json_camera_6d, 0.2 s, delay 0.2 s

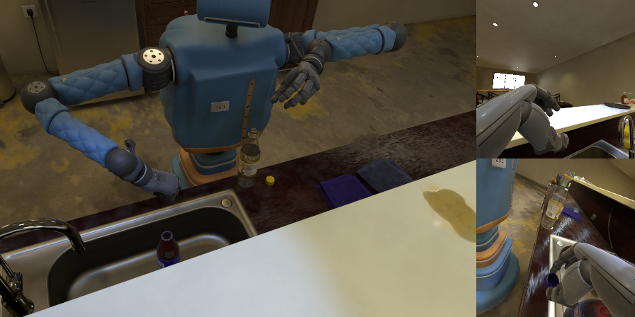R -218 107 1079, -13 54 83, 99 6 12, 12, tips 15 26 123, 25 66 125, 6 44 67, -13 41 58. L 105 -145 868, -69 72 -6, -30 -21 93, 46, tips 17 -16 123, 26 -78 125, 6 -78 124, -13 -40 67. Camera 923, 10 -70 -71
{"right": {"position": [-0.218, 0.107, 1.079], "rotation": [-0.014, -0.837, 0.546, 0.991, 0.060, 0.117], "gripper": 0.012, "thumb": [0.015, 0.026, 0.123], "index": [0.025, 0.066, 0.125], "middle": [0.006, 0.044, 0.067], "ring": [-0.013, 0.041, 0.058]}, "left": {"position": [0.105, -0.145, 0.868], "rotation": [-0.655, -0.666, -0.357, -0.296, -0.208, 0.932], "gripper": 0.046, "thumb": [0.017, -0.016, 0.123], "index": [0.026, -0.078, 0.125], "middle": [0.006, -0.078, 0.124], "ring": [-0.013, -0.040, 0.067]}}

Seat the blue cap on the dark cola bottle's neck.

{"right": {"position": [-0.198, 0.097, 1.062], "rotation": [0.185, -0.921, 0.343, 0.976, 0.213, 0.045], "gripper": 0.000, "thumb": [0.019, 0.040, 0.119], "index": [0.024, 0.050, 0.120], "middle": [0.006, 0.045, 0.064], "ring": [-0.013, 0.042, 0.057]}, "left": {"position": [0.096, -0.137, 0.867], "rotation": [-0.655, -0.666, -0.356, -0.295, -0.208, 0.932], "gripper": 0.046, "thumb": [0.017, -0.015, 0.123], "index": [0.026, -0.078, 0.125], "middle": [0.006, -0.078, 0.124], "ring": [-0.013, -0.040, 0.067]}}
